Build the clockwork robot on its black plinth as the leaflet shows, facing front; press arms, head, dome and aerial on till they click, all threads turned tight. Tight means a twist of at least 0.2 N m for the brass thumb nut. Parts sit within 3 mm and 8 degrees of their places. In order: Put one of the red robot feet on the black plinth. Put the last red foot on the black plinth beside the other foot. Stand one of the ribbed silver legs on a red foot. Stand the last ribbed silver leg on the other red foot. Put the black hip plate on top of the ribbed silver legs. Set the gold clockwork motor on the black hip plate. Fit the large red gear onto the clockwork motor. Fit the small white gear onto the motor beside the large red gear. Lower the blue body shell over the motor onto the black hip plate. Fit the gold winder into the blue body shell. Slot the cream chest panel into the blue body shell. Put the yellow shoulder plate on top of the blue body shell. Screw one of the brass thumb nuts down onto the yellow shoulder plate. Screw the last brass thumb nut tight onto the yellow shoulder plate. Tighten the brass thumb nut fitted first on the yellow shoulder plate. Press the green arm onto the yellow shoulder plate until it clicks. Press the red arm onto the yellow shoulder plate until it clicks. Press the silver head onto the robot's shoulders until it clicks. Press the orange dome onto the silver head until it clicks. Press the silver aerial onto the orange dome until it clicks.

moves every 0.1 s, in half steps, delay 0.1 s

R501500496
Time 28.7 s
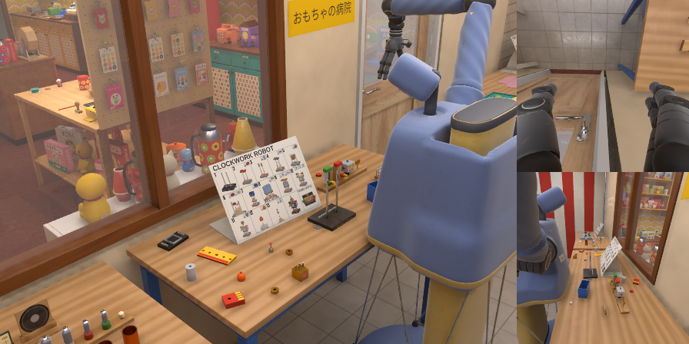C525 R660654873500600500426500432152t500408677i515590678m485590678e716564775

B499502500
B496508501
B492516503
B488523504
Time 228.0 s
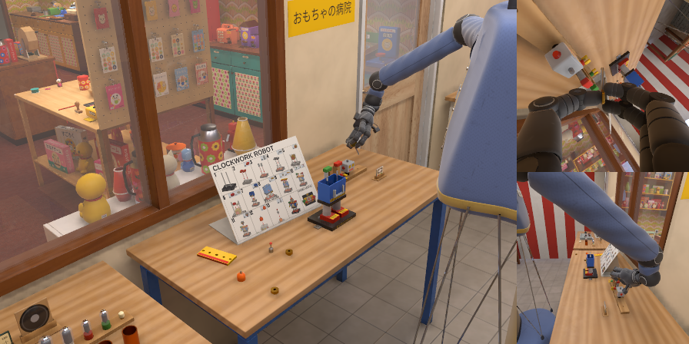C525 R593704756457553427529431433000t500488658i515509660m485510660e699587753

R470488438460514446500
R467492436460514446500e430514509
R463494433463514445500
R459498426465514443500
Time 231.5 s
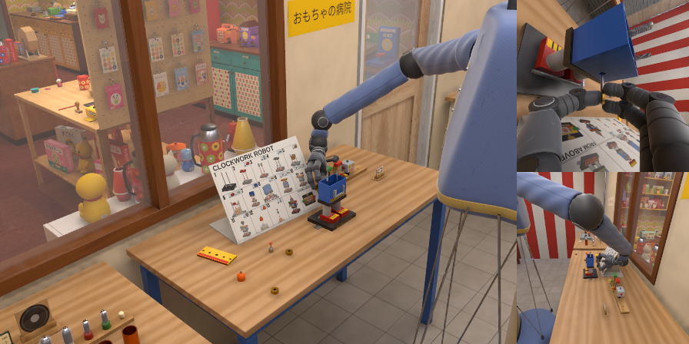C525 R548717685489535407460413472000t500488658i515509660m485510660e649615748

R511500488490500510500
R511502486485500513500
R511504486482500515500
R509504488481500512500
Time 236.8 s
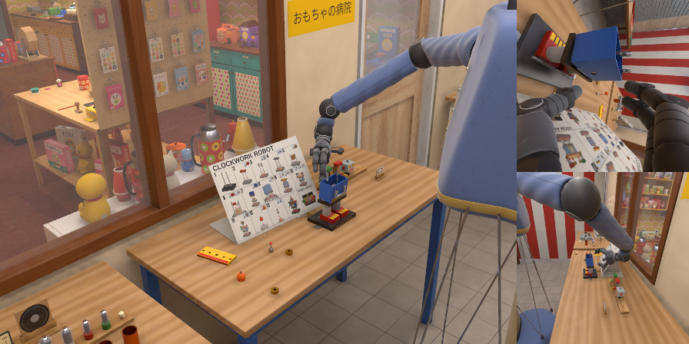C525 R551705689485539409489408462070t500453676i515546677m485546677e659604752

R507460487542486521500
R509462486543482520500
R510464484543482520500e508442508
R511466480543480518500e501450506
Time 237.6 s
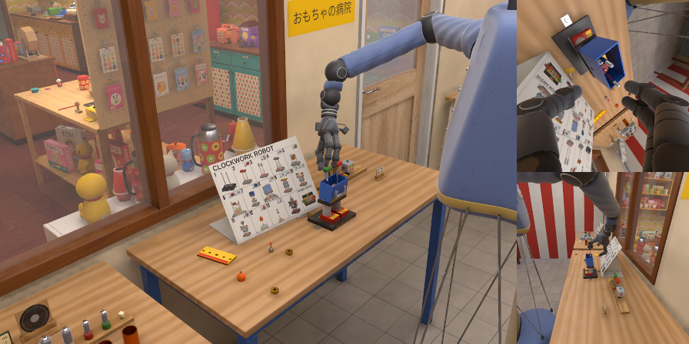C525 R556690683487585449531455416070t500453676i515546677m485545677e665580755

R515478468543474509500
R518482465541472507500
R520486463542472503500
R520498463541474501500
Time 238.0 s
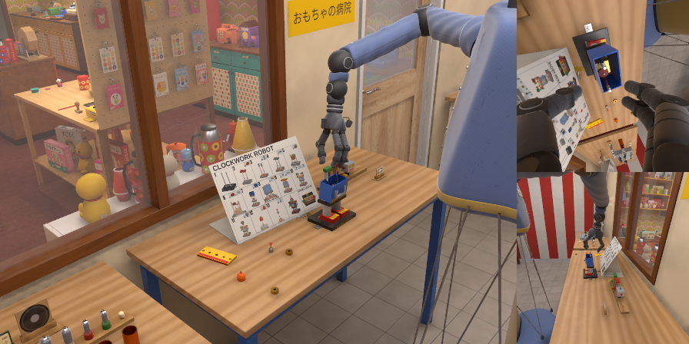C525 R559685677488596476551485415070t500453676i515546677m485545677e653573754

R518510463537476500500
R512522472533478499500e401484476
R508532481527482498500e406480473
R505528489519488496500e422474475
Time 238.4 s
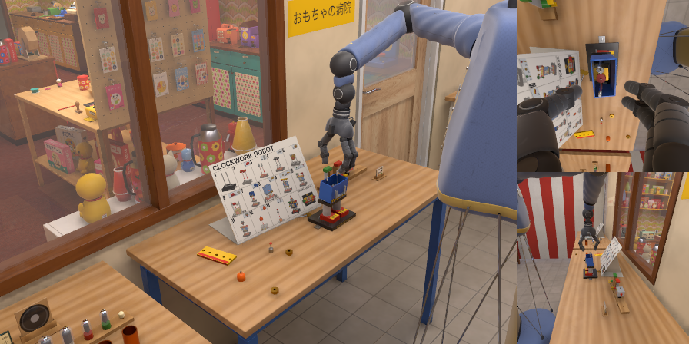C525 R562688672490599500565507424070t500453676i515546677m485545677e633570749

R502518492513492497500e447480482
R501512494e473492490
R503506497502498498500
hold
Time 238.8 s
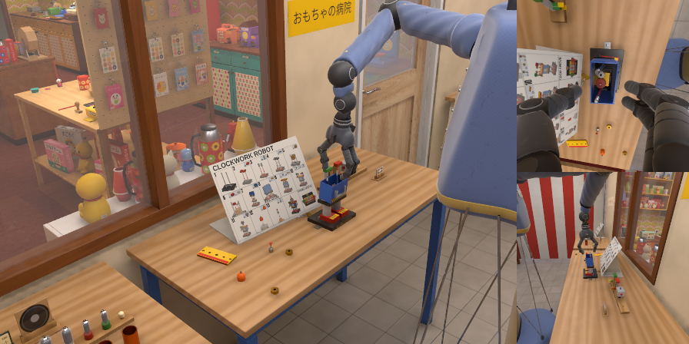C525 R563692671491599508569511429070t500453676i515546677m485545677e625567747

R501502496
R501502496
hold
hold
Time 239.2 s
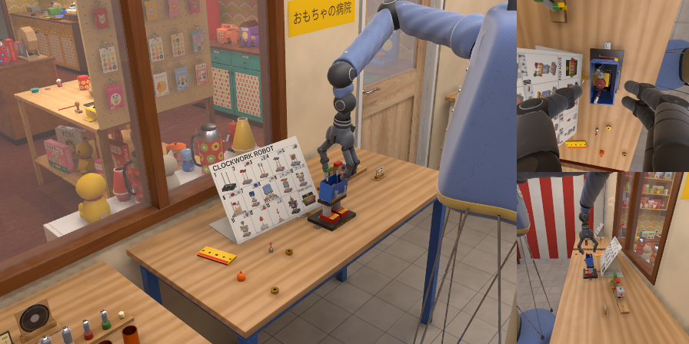C525 R563692671492599508570511429070t500453676i515546677m485545677e625567746

R500518500502500500500
R498538502
R496548501
R495548503
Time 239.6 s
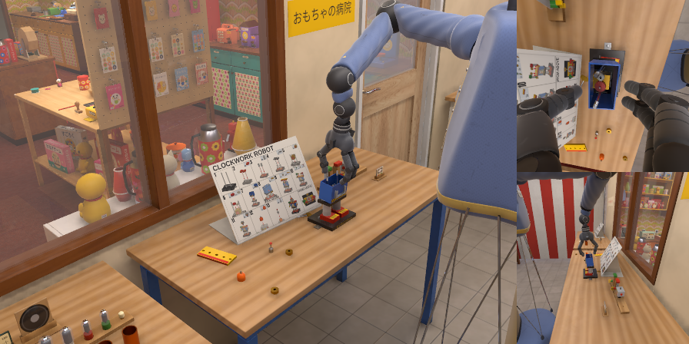C525 R562699672492599508570512429070t500453676i515546677m485545677e623572746

R498538502
R498526500e496512501
R500512498
hold
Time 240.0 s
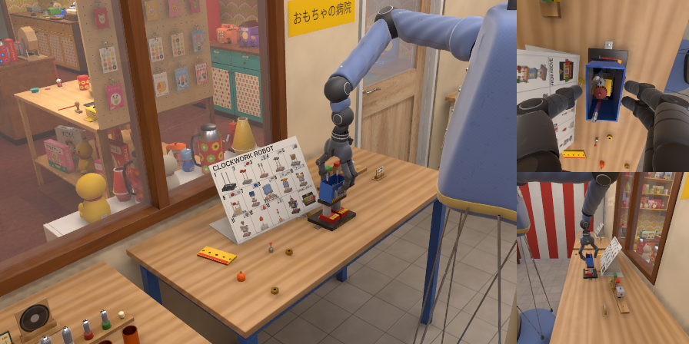C525 R562705673492599509570512429070t500453676i515546677m485545677e622575746

hold
Rt500505493i500495493m500495493
hold
Rt500504493i500496493m500496493
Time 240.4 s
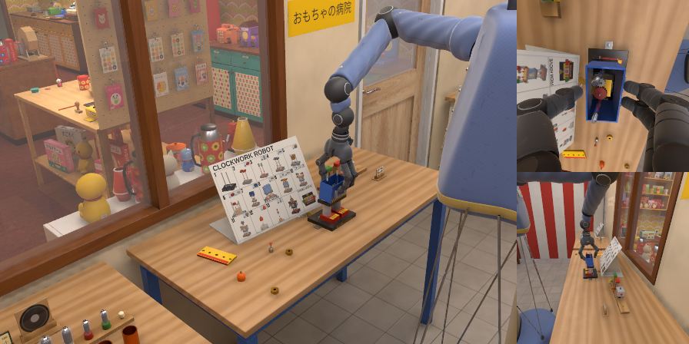C525 R562705673492599509570512429061t500457670i515541672m485541672e623575746

Rt500504493i500496493m500497493
Ri500496493m500496493
Rt500502496i500496492m500496492
Rt500498504i500501500m500501500
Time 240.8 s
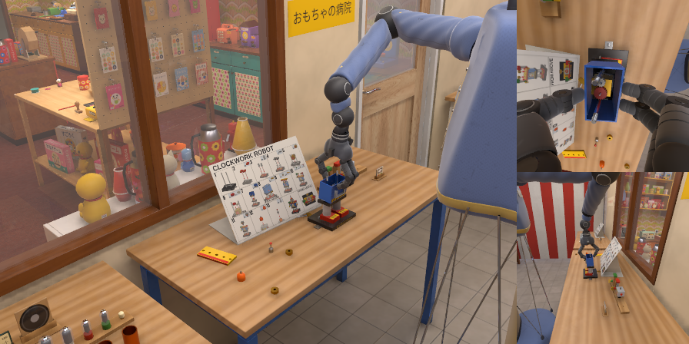C525 R562705673492599509570512429053t500460664i515537663m485536663e623575746

Rt500502504i500499502m500499502
Rt500507502i500496502m500496502
Rt500512496i500490496m500490496
hold
